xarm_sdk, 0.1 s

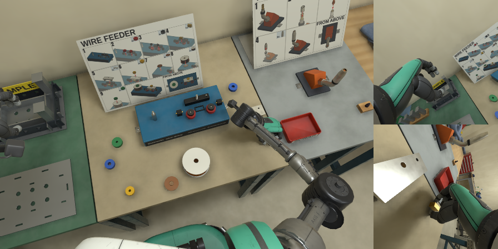R 395 -470 15, -42 -8 -90, 20 -98 0, 11, tips 15 28 124, 15 65 125, 6 44 74, -10 40 66, -22 39 59. L 487 220 443, 37 -3 -93, -92 8 -37, 43, tips 15 -18 124, 24 -76 126, 6 -76 126, -10 -40 66, -22 -39 60. Camera 111 -97 986, 41 -9 -91, -28 -96 -3
right.set_servo_cartesian([394.9, -469.9, 14.8, 180.0, 25.3, 11.3])
right.set_gripper_position(101)
right.move_thumb(14.7, 28.1, 124.3)
right.move_index(15.2, 65.3, 125.2)
right.move_middle(6.3, 43.8, 74.3)
right.move_ring(-9.8, 39.9, 65.7)
right.move_little(-21.6, 39.0, 59.4)
left.set_servo_cartesian([487.3, 219.9, 443.4, -158.2, 0.0, -94.9])
left.set_gripper_position(384)
left.move_thumb(15.3, -17.5, 124.4)
left.move_index(23.7, -75.7, 125.5)
left.move_middle(6.5, -76.1, 125.6)
left.move_ring(-9.8, -40.2, 66.2)
left.move_little(-21.5, -38.6, 60.0)

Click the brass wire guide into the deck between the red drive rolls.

right.set_servo_cartesian([393.8, -470.5, 19.0, 180.0, 25.3, 10.8])
right.set_gripper_position(46)
right.move_thumb(14.7, 33.1, 124.3)
right.move_index(15.2, 61.3, 125.2)
right.move_middle(6.3, 43.6, 74.4)
right.move_little(-21.2, 39.4, 58.9)
left.set_servo_cartesian([487.6, 219.6, 443.4, -158.2, 0.0, -94.9])
left.set_gripper_position(385)
left.move_thumb(15.2, -17.4, 124.4)
left.move_index(24.2, -76.4, 125.5)
left.move_ring(-9.9, -40.2, 65.9)
left.move_little(-21.1, -39.1, 59.6)
